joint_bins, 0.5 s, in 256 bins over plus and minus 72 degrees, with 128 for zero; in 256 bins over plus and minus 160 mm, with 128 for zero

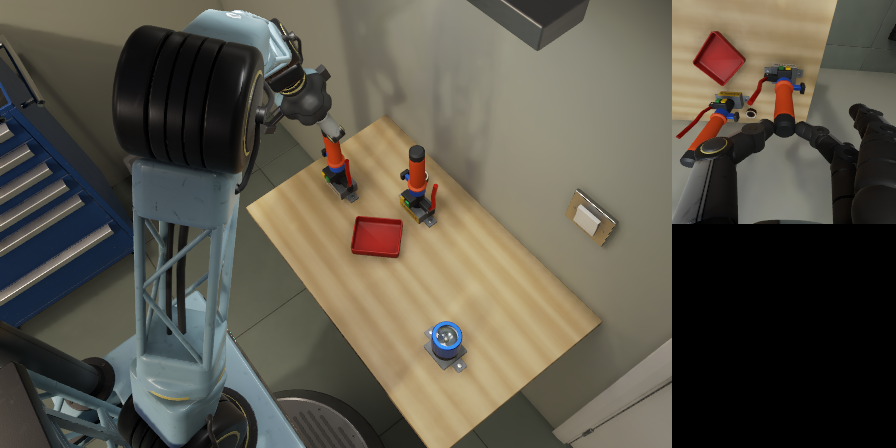R joints -12 26 35 114 -42 39 -15, 576 382 1089, 27 2 -96, 1 100 2, 26, tips 0 -25 175, 30 94 177, 0 25 178, -30 95 176. Torso joints 574. Camera 238 -302 2019, 20 45 -87, 79 -60 -13

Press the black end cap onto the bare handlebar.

128 129 128 128 127 128 128 61 128 116 130 128 131 126 128 142 131 128 131 126 128
